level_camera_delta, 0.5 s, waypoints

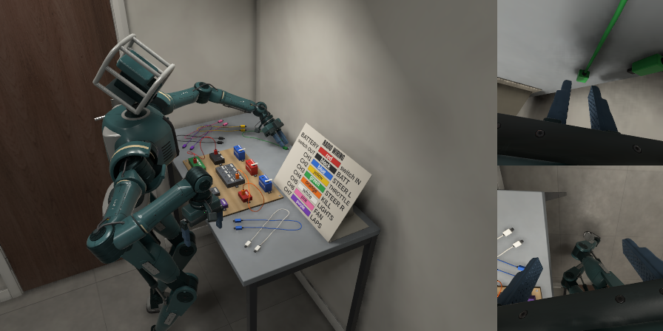R -145 904 935, -1 100 1, -76 0 -65, 110. L 170 1077 1748, 58 67 -47, 62 1 78, 25. Base. Camera 1109, 0 57 82, 100 1 0

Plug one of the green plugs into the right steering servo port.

R500500500 L502515499500499500500 B500500500
